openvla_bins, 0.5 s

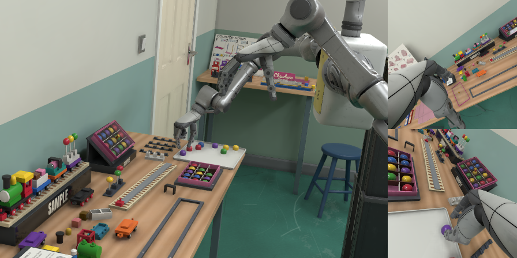R -41 68 2402, -9 96 28, -85 8 -52, 18, tips 15 27 134, 16 75 136, 7 47 78, -11 43 71. L 133 -90 1387, -8 96 28, 99 12 -11, 104, tips 9 10 133, 25 -112 135, 6 -113 135, -11 -113 131. Base. Camera 802, 8 -96 -28

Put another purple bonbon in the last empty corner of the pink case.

126 126 134 128 128 128 44 128 128 128 128 128 128 128 128 129 128 128 128 128 128 128 128 128 128 255 128 128 128 128 128 128 128 128 128 128 128 128 128 128 128
